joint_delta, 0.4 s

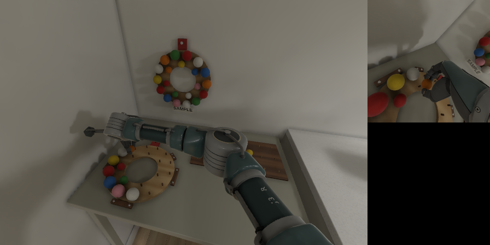R joints 82 0 -88 65 47 -74 71, 657 152 70, 0 0 -100, 100 0 0, 24, tips 16 26 124, 24 66 125, 7 65 125, -10 43 57, -22 41 52. Torso joints 670. Base. Head -7 36. Camera 142 -12 558, 81 -10 -58, -13 -99 0

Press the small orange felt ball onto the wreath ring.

R481495476486489528514486t500506499i499496499m500496499r500500500l500500500 B500500500
